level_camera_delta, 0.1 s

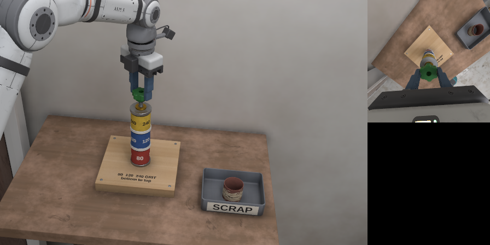R -74 646 1036, 0 100 0, 73 0 -69, 42. Camera 1695, 3 58 81, 100 -6 0

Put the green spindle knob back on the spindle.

R499501499500500500491
